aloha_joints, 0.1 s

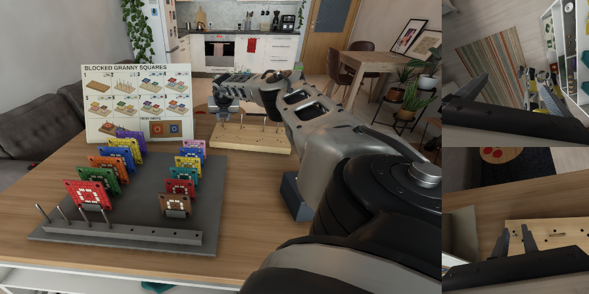R joints 90 57 -115 34 -91 46 -142, 546 -697 72, 35 -46 -81, -80 -60 0, 26. L joints 114 83 -83 127 -68 112 -132, 290 330 241, 0 0 -100, 0 -100 0, 110. Torso joints 406. Base. Head -53 34. Camera 93 -71 447, 49 -66 -56, -80 -60 0
[1.987, 1.447, -1.452, 2.214, -1.191, 1.955, -2.296, 1.00, 1.579, 0.997, -2.012, 0.599, -1.583, 0.808, -2.472, 0.24, 0.406, 0.000, 0.000, 0.000, -0.932, 0.596]

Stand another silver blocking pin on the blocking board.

[1.987, 1.447, -1.452, 2.214, -1.191, 1.955, -2.295, 1.00, 1.579, 0.997, -2.012, 0.599, -1.584, 0.808, -2.473, 0.24, 0.406, 0.000, 0.000, 0.000, -0.930, 0.595]
